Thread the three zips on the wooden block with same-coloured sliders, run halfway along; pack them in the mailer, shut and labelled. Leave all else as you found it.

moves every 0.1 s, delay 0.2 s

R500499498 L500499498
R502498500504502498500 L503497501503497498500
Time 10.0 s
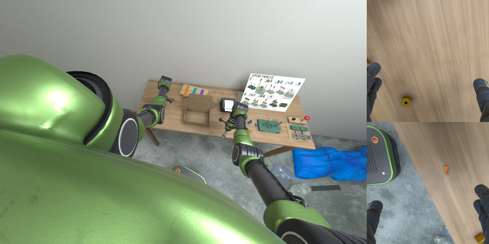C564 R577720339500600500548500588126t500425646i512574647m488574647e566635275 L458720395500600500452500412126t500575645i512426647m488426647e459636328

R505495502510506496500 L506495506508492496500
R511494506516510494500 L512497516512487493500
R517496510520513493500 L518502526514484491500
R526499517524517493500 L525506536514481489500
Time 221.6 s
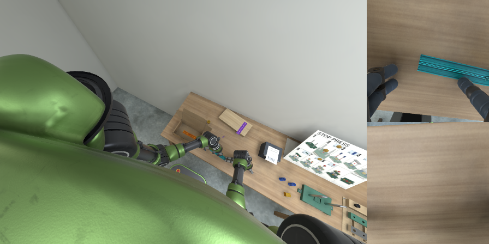C564 R601746279500600501412499547126t500397627i512602629m488602629e549654216 L553739304499600501587502452085t500552646i512449647m488449647e465654278

R516483490 L482484509
R514487490 L484488507
R509492494
hold
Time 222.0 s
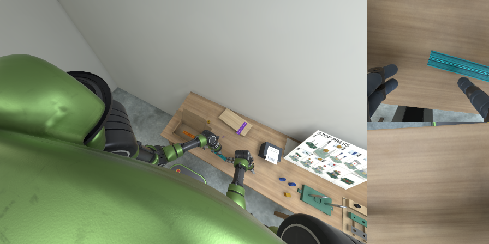C564 R603742277501600500412501547126t500398627i512601629m488600630e548654215 L549735306499600501588502452085t500552646i512449647m488449647e461654277

hold
hold
hold
hold
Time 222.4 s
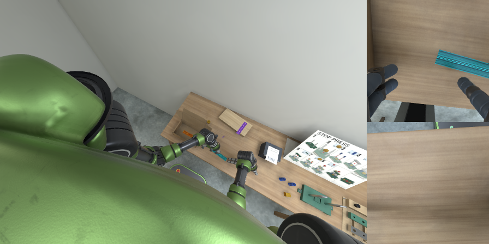C564 R605741276501600500412501547126t500398627i512601629m488601630e548654215 L548733307499600501587502452085t500552646i512449647m488449647e459654276

R491501499500505500500 L509502496500503500500
R483503499500510500500 L520505493500507500500
R477506499500514500500 L528507491500509500500
R477507499500514500500 L531508491500510500500
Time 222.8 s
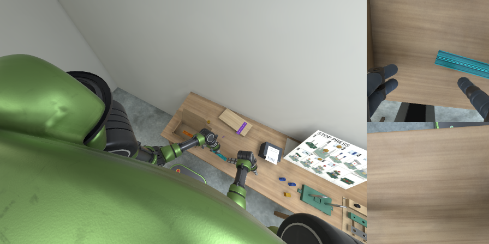C564 R605741276501600500412501547126t500398627i512601629m488601630e548654215 L548733307498600501587502452085t500552646i512449647m488449647e460654276

R483507500500510500500 L531508491500510500500
R490507500 L529507491500510500500
R495507500 L523506491500507499500
R498507499 L515504492
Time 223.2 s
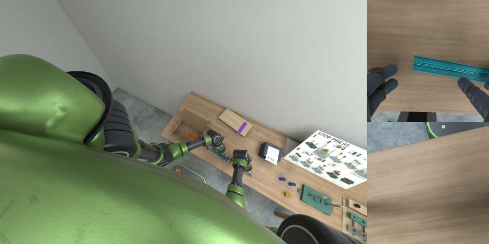C564 R598743275502600499421502561126t500398627i512601629m488601630e548654215 L558736304498600501581502442085t500552646i512449647m488449647e470653280

R499507499 L507503494
R499506499
L500500499500500500500
Rm500501499
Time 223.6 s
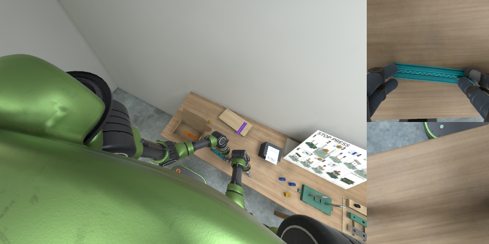C564 R597745276501600500421501562126t500398627i512602629m488601629e548654215 L564738301499600501578502437085t500552646i512449647m488449647e476651282

Ri500501499 Lt500501500
Rm500502499
Ri500501499
hold
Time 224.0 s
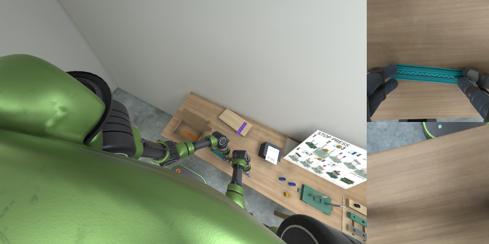C564 R597746276500600501421499562126t500398627i512602629m488602629e549654216 L565738301499600501577502437085t500552646i512449647m488449647e477651283

hold
Rt500498499m500499500
L498500498500498500500
Rt500499499 L496501496500494500500
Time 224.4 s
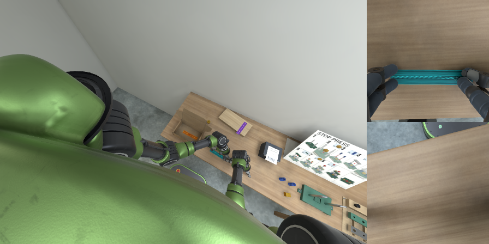C564 R597746276500600500422500562126t500398627i512603628m488604628e549654216 L565738301499600501577502437085t500551646i512449647m488449647e477651283

L495503496500493500500
Rt500501500m500499500 L496504496
Rt500501501 Lt500502500
L499503498
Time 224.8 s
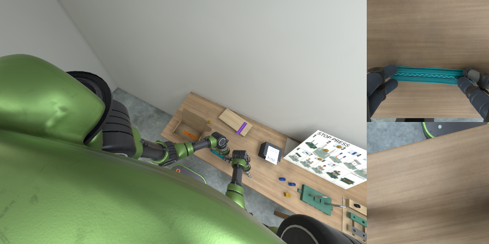C564 R597746276500600501421499562126t500396626i512602628m488603628e549654216 L564739301499600501581502441085t500551646i512449647m488449647e475652282

L498502499
L497502500t500503500
Ri500502499 L495501501t500504499
L494501502
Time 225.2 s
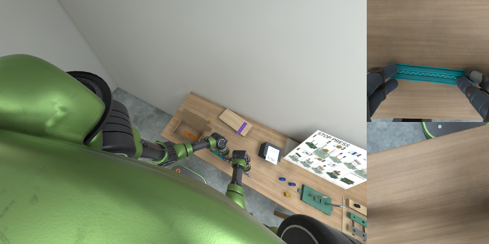C564 R597746276500600501421499562126t500397627i512602629m488602629e549654216 L564739300499600501582501442084t500551646i512449647m488449647e475652282

Rt500501500m500501499 L492501504
L490501505
L488500506
Ri500498501 L487500507t500497501
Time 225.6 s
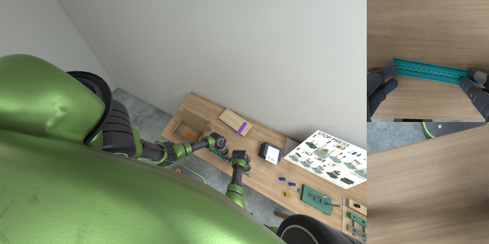C564 R597746276500600501421499562126t500397627i512603628m488602629e549654216 L562740301499600501582501442088t500554645i512449647m488449647e474652281

L486500508t500494501
Rt500498498i500494505 L486500508t500490502
Rt500497497 L487500508t500490502
L489499508t500497501
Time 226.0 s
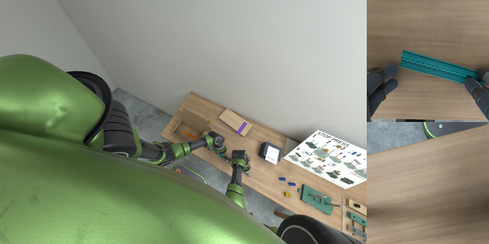C564 R597746276501600500421500562126t500399628i512604627m488603628e549654216 L559740304499600501582501442093t500559644i512449647m488449647e471653281

Rt500496497 L491499507
Rt500496496m500499500
Ri500497502
Rt500500499 L500497499
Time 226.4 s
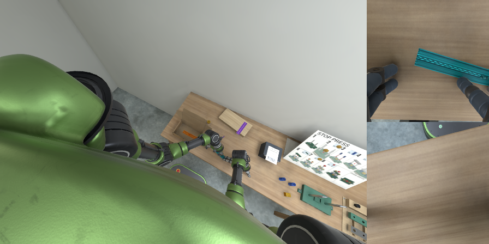C564 R597746276500600500421500562126t500398628i512603628m488603628e549654216 L555740306499600501581502442085t500551646i512449647m488449647e469653281

R500500498t500499499 L499494499
R500495498t500497498 L497490501
R506490493t500496497m500501499 L492487504
R517485484t500498499 L486484509
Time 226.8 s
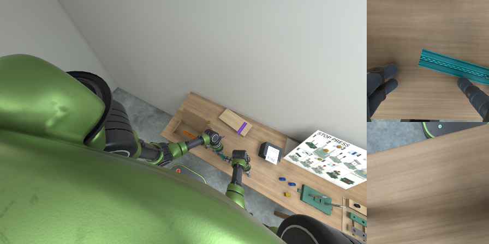C564 R597746276500600501421500562126t500399628i512601629m488601629e549654216 L555739307499600501581502442085t500551646i512449647m488449647e469653281

R520485481t500501501i500502499m500503498 L485485509
R515489486t500501501i500503498 L489490506
hold
hold
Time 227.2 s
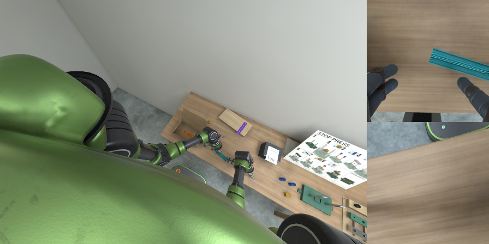C564 R601742272501600500421501562126t500396626i512600630m488601630e547654213 L551734309499600501581502442085t500551646i512449647m488449647e464654279

hold
hold
hold
hold
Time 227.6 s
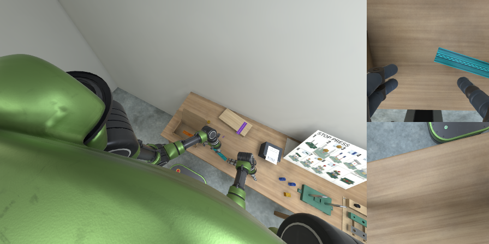C564 R603741271501600499421501562126t500397627i512602629m488603628e547654213 L550733310499600501581502442085t500551646i512449647m488449647e464654279

R499501508500493500500 L508502496500503500500
R499502516500486500500 L518505494500507500500
R499503523500481500500 L526507492500511500500
R498504524500479500500 L528508491500512500500
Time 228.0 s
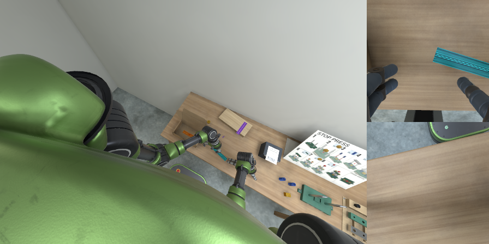C564 R603741272501600499419502559126t500397627i512602629m488603628e547654213 L551734309498600501580502441085t500551646i512449647m488449647e464654279

R498504525500479500500 L528508491500512500500
R498504523500480500500 L526507491500511500500
R498504516500485500500 L520506491500508499500
R498504508 L513504491500505499500
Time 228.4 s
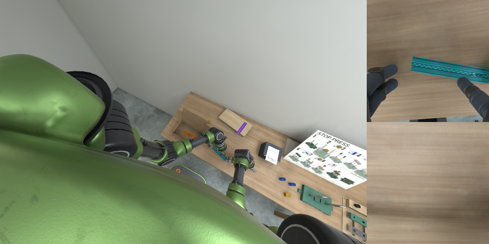C564 R602742279501600499409502541126t500397627i512602629m488603628e548654216 L559736307498600501573502432085t500551646i512449647m488449647e474652283

R498505502 L506502493
R499504500
R499504500
R499505500
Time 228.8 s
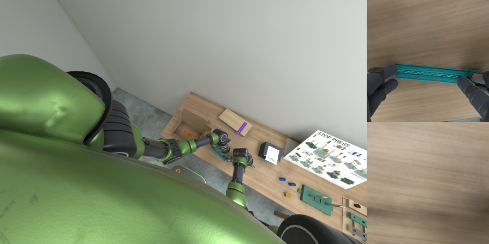C564 R602744283501600499404502528126t500397627i512602629m488603628e549654217 L565738304499600501567502426085t500551646i512449647m488449647e480650285

R499506500
R499505500
R499504499i500499501m500499501
hold
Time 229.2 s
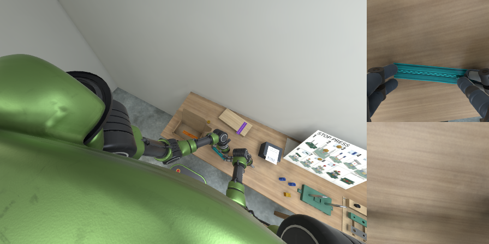C564 R602746284501600499404501528126t500397627i512604628m488604627e550654218 L565738304499600501567502426085t500551646i512449647m488449647e480650285

Ri500498502m500498502
Rm500497502
Rt500501500i500497503
Ri500496503m500496503
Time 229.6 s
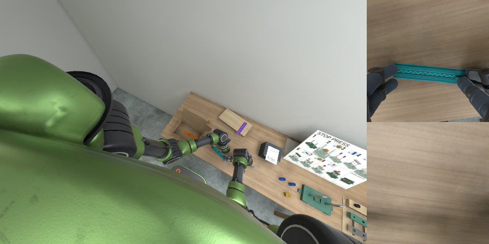C564 R602746284500600500404500528126t500396627i512604627m488604627e550654219 L565738304499600501567502426085t500551646i512449647m488449647e480650285

hold
L500500500
Ri500496502 L501502501500501500500
Rt500498498i500497502m500497502 L501503501
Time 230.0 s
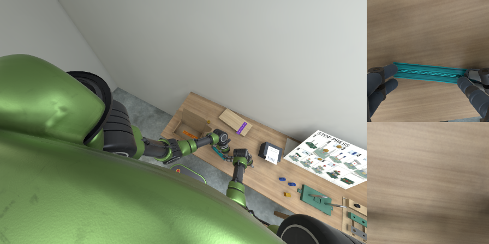C564 R602746284500600500404500528126t500399628i512603628m488603628e550654219 L565738304499600501567502426085t500551646i512449647m488449647e480650285

Ri500497502 L501503500
L500503500500501500500
Rt500497497
L499502500
